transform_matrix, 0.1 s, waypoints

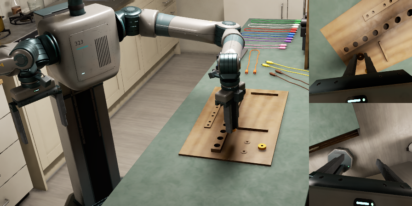R 456 -394 267, 0 0 -100, 0 -100 0, 128. L 672 228 79, 1 0 -100, -17 99 0, 29. Base. Camera 1668 -799 960, -73 50 -47, 61 78 -11
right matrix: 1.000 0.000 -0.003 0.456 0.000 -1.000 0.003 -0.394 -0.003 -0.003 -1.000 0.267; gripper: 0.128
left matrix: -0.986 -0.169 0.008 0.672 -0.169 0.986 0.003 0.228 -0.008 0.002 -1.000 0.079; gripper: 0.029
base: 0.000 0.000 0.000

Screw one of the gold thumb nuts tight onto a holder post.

right matrix: 1.000 0.000 -0.001 0.456 0.000 -1.000 0.001 -0.393 -0.001 -0.001 -1.000 0.267
left matrix: -0.860 -0.510 -0.003 0.614 -0.510 0.860 0.001 0.281 0.002 0.003 -1.000 0.104; gripper: 0.001
base: -0.001 0.000 0.000
